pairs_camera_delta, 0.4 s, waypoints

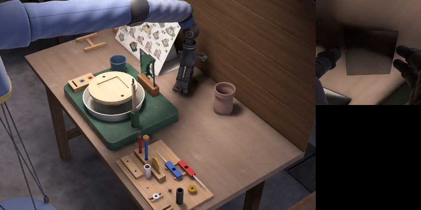R 134 -109 2133, -4 83 56, -34 52 -78, 105, tips 0 -64 176, 15 63 178, -15 63 178. Base. Camera 2106, 0 -76 -65

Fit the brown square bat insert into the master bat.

position x=+0 y=+0 z=+2 grip=-21 thumb thumb_x=+0 thumb_y=+12 thumb_z=+0 index index_x=+0 index_y=-8 index_z=+0 middle middle_x=+0 middle_y=-2 middle_z=+0 | base forward=+0 left=+0 turn_left=+0.0
